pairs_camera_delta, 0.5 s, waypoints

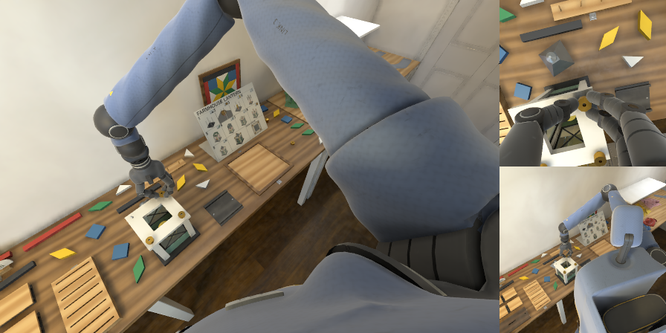R -349 102 813, 0 63 77, 88 -37 30, 11, tips 0 -18 175, 15 15 177, -15 16 177. Base. Camera 901, 0 -64 -77

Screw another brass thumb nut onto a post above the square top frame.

position x=+1 y=-2 z=+1 rotation rx=+0.2 ry=+37.0 rz=+45.3 grip=-11 thumb thumb_x=+0 thumb_y=+12 thumb_z=-5 index index_x=+0 index_y=-9 index_z=-3 middle middle_x=+0 middle_y=-9 middle_z=-3 | base forward=+0 left=+0 turn_left=+0.0
